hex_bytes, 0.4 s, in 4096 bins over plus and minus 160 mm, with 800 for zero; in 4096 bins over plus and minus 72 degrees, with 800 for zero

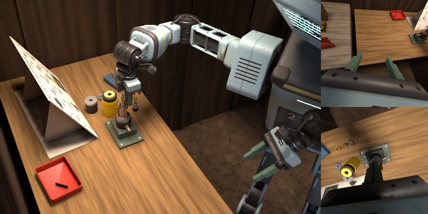R -78 927 1020, 0 100 0, 44 0 -90, 2. L 297 852 678, -70 70 -12, -16 1 99, 68. Base. Camera 1078, 3 68 73, 100 -4 0

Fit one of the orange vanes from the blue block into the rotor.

7F17FD908800800800FFF800800800800800800618800800800
